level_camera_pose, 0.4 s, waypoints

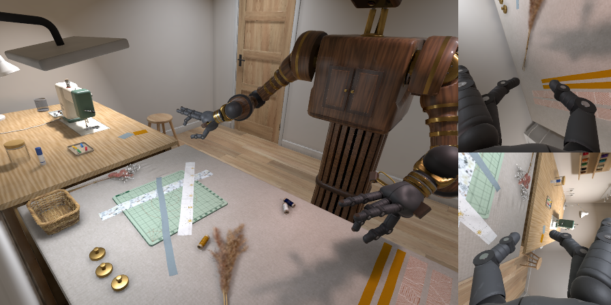R -170 446 1094, -85 49 19, -48 -87 11, 50, tips 0 -35 145, 23 102 130, 0 33 147, -23 100 131. L 328 427 444, -68 70 -20, 67 71 22, 50, tips 0 35 145, 23 -102 129, 0 -33 147, -23 -103 129. Camera 687, 1 46 89, 100 -3 0
R457611524415549519452413511050t500500500i500500500m500500500r500500500 L582607361432570480567571522050t500500500i500500500m500500500r500500500

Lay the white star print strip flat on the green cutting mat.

done
